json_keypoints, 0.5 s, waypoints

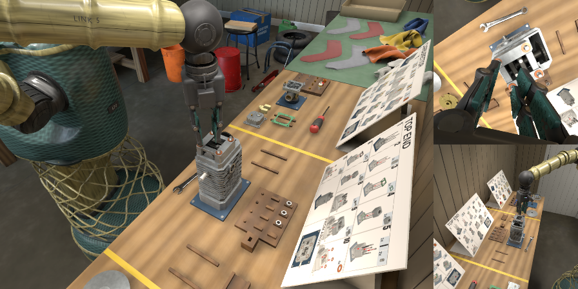R 679 -231 265, 0 0 -100, 87 50 0, 28. Base. Camera 877 -678 655, -27 70 -66, 94 33 -4
{"arm": {"points": [679.3, -231.6, 385.3, 658.6, -243.4, 265.2, 700.3, -219.4, 265.3]}, "base": [0.0, 0.0, 0.000]}

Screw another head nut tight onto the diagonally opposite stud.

{"arm": {"points": [793.9, -248.2, 337.4, 780.2, -269.2, 217.5, 807.2, -227.6, 217.4]}, "base": [-0.1, 0.0, -0.001]}
